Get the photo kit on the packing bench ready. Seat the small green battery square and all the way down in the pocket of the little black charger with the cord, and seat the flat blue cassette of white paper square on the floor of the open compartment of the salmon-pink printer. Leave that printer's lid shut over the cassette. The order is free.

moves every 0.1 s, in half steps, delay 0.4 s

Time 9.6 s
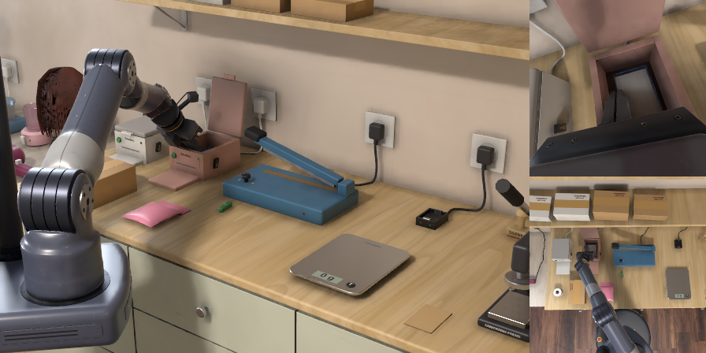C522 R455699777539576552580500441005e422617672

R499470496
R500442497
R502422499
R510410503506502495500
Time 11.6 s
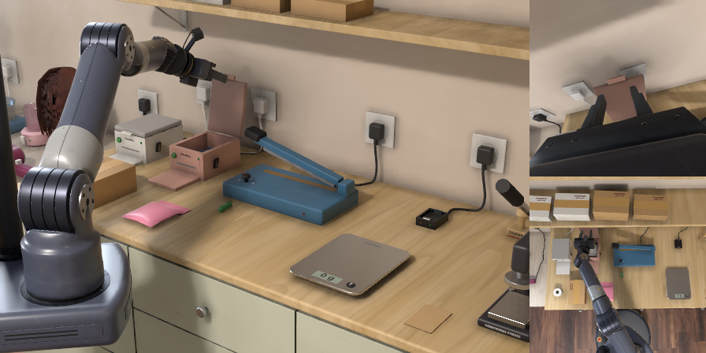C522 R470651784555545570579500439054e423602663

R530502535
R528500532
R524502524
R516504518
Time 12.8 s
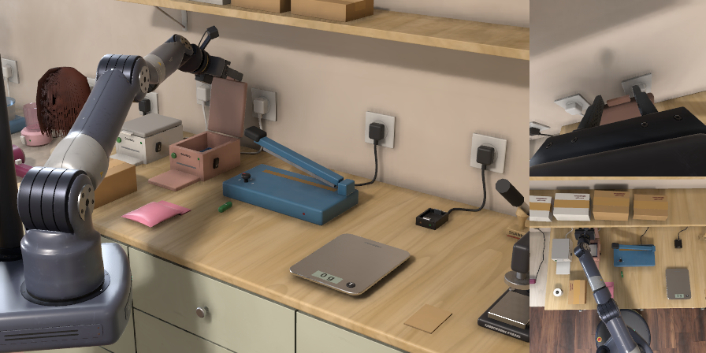C522 R479652796555545570579500438054e428621672

hold
hold
hold
hold
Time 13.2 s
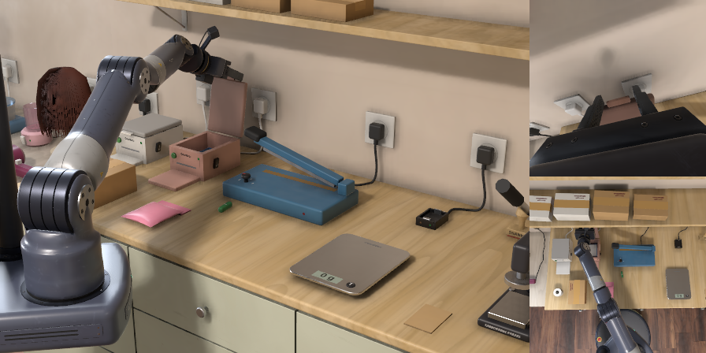C522 R479652796555545570579500438054e428621672

hold
R495500491500500500495
R484498480
R473496466498500501500
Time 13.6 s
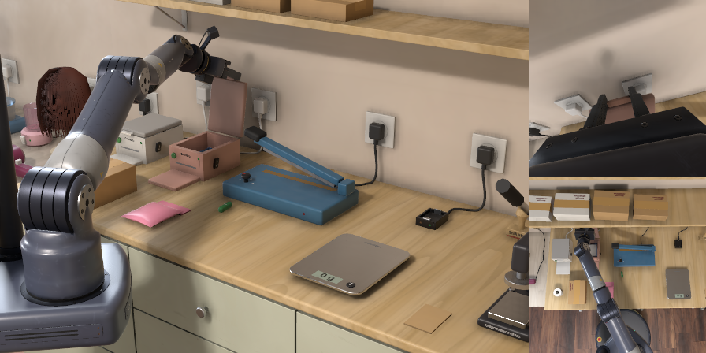C522 R479652796555545570579500438040e428621672

R460498450
R451504439
R445512434
R442524431494500502507
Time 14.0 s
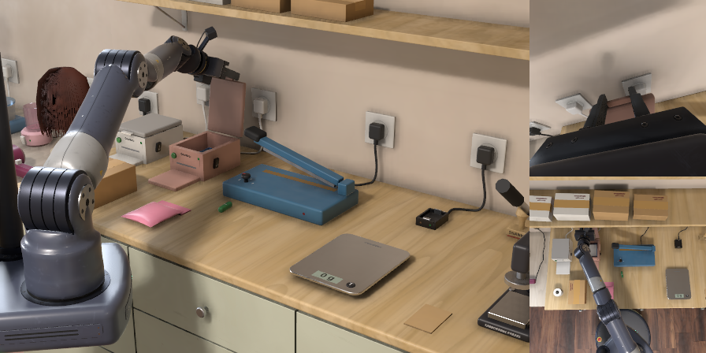C522 R477652794555544571579500438040e427617671

R446532435494498502505
R449542439
R452550443494500502500
R456558448
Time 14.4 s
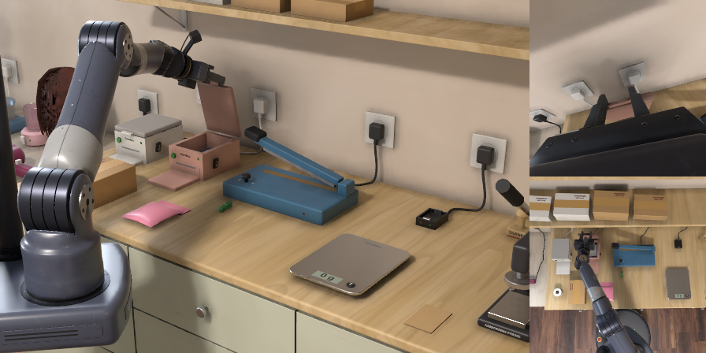C522 R466652779556543571578501438040e421598660

R463564453
R468568459
R470572462
R476572470
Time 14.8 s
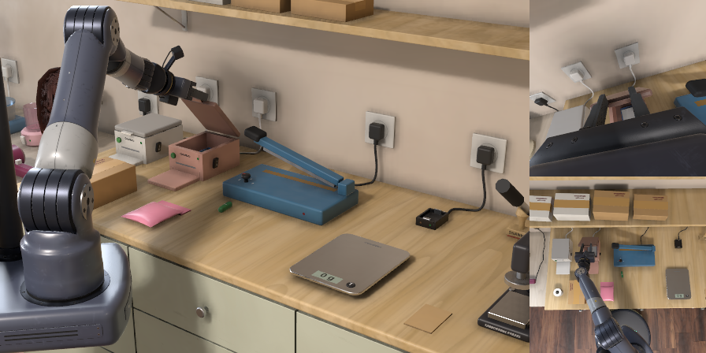C522 R457660768555545570578501438040e418592655

R484566477498498501500
R489558483
R493546488497500502500
R497536492
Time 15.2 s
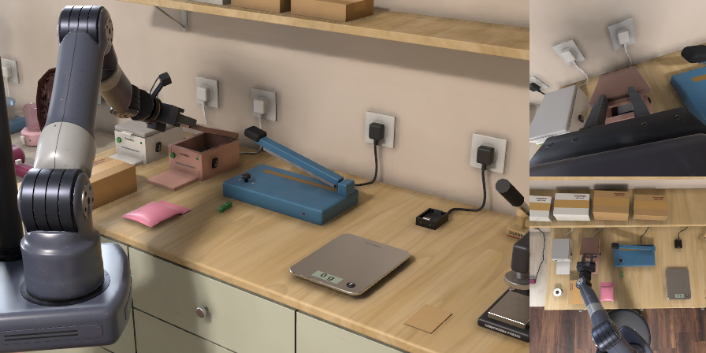C522 R450677759555545570578500438040e414593657

R498530494
R498524494
R498524494
hold
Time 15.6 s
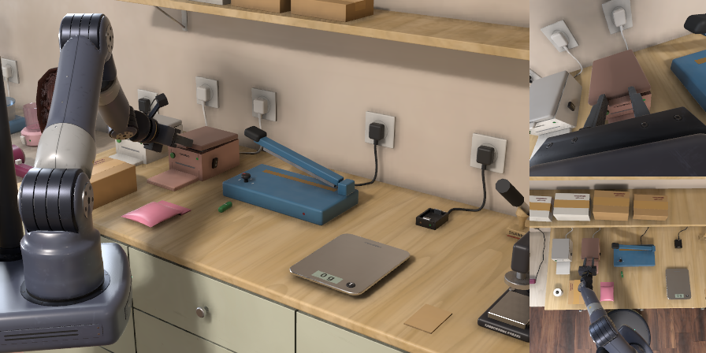C522 R449687757555546570579500438040e414597661

hold
R499518496494498502514
hold
hold
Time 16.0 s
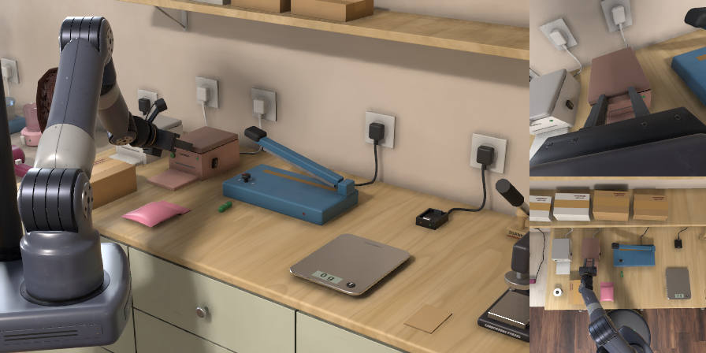C522 R448688757555545570578500438040e413598661

hold
R499486493
R489468483
R484454464
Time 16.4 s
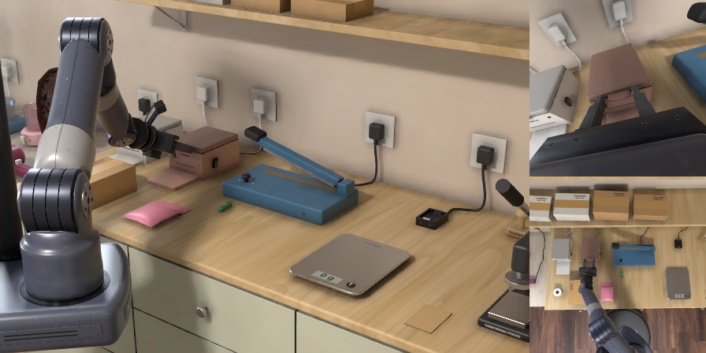C522 R448690757555546570579499439054e413599662

R488444443500502503500
R502450422497502505500
R522474409494500505500
R537492402492500506476
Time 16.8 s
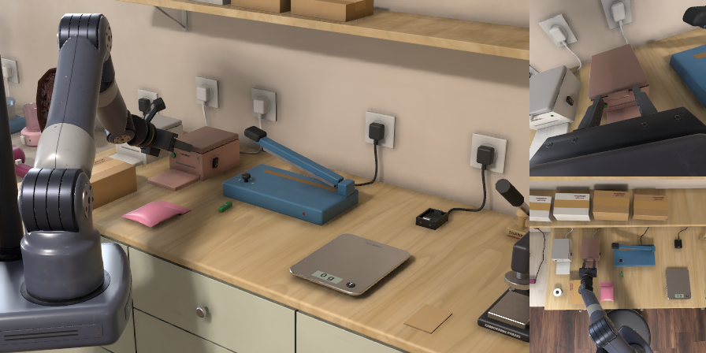C522 R446685753554547570579500439054e412594658

R538500400491502507500
R539506398492502506500
R539514398492502506500
R538520400492502506500
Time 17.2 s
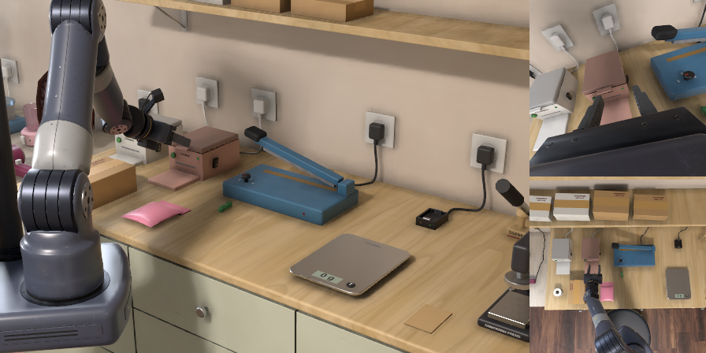C522 R449679737553551568579500438054e413584648

R540526402492502506500
R535530406492502506500
R534532411492502506500
R528530426492502503500
